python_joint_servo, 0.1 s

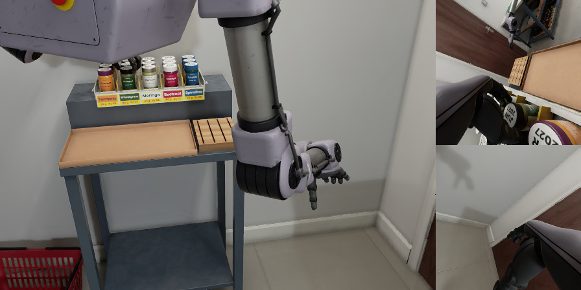R joints 3 6 72 164 28 -166, 513 -245 741, 18 -21 -96, 98 -6 20, 96, tips 15 -12 123, 26 105 124, 5 106 125, -16 106 122, -40 102 103. L joints 25 42 75 76 -83 -95, 552 486 994, 38 7 -92, -18 98 0, 52, tips 14 -12 125, 23 -80 125, 5 -79 126, -12 -42 56, -28 -40 51. Torso joints 560. Base. Camera -425 -476 1365, 76 46 -45, 51 -86 -2
right.servo_j([0.052, 0.104, 1.256, 2.870, 0.488, -2.904])
right.gripper.move(0.096)
right.move_thumb(0.015, -0.012, 0.123)
right.move_index(0.026, 0.105, 0.124)
right.move_middle(0.005, 0.106, 0.125)
right.move_ring(-0.016, 0.106, 0.122)
right.move_little(-0.040, 0.102, 0.103)
left.servo_j([0.438, 0.739, 1.315, 1.330, -1.445, -1.657])
left.gripper.move(0.052)
left.move_thumb(0.014, -0.012, 0.125)
left.move_index(0.023, -0.080, 0.125)
left.move_middle(0.005, -0.079, 0.126)
left.move_ring(-0.012, -0.042, 0.056)
left.move_little(-0.028, -0.040, 0.051)
torso.move(0.560)
base.move(0.000, 0.000, 0.000)

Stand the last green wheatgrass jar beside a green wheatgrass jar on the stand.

right.servo_j([0.050, 0.104, 1.258, 2.870, 0.488, -2.904])
left.servo_j([0.404, 0.772, 1.408, 1.358, -1.445, -1.587])
left.gripper.move(0.055)
left.move_thumb(0.015, -0.010, 0.125)
left.move_index(0.023, -0.083, 0.125)
left.move_middle(0.005, -0.082, 0.126)
left.move_ring(-0.012, -0.042, 0.061)
left.move_little(-0.028, -0.040, 0.055)
